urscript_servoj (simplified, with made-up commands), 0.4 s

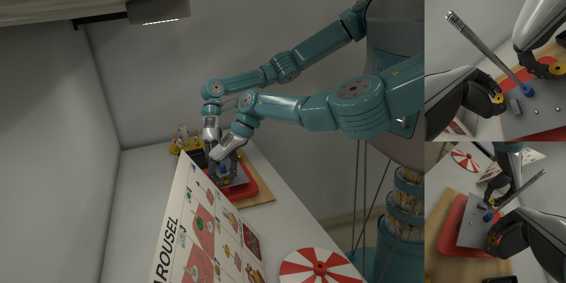R joints 61 19 -48 53 76 -66 -53, 597 -134 883, 0 -1 -100, 36 93 -1, 20, tips 14 28 125, 24 62 126, 7 65 126. L joints 72 -3 -86 60 30 -80 89, 582 -11 883, 0 0 -100, -94 -35 0, 21, tips 15 -28 124, 24 -65 125, 6 -64 125. Torso joints 346. Base. Camera 624 678 1338, -3 -90 -44, -99 9 -13
right: servoj([1.0662, 0.3327, -0.8446, 0.9276, 1.3263, -1.1583, -0.9230])
right: rq_move(201)
right: set_thumb([0.014, 0.028, 0.125])
right: set_index([0.024, 0.062, 0.126])
right: set_middle([0.007, 0.065, 0.126])
left: servoj([1.2565, -0.0450, -1.5078, 1.0398, 0.5188, -1.3937, 1.5605])
left: rq_move(198)
left: set_thumb([0.015, -0.028, 0.124])
left: set_index([0.024, -0.065, 0.125])
left: set_middle([0.006, -0.064, 0.125])
set_torso([0.346])
set_base([0.000, 0.000, 0.0000])

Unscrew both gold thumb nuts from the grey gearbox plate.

right: servoj([0.9180, 0.4242, -0.8789, 1.3581, 0.7199, -1.0544, 0.1993])
right: rq_move(164)
right: set_thumb([0.015, 0.022, 0.125])
right: set_index([0.024, 0.072, 0.125])
right: set_middle([0.007, 0.071, 0.126])
left: servoj([1.2974, 0.1811, -1.5619, 1.2241, 0.7500, -0.9391, 0.9040])
left: rq_move(182)
left: set_thumb([0.015, -0.025, 0.124])
left: set_index([0.024, -0.069, 0.125])
left: set_middle([0.006, -0.068, 0.125])
set_base([0.000, 0.000, -0.0004])
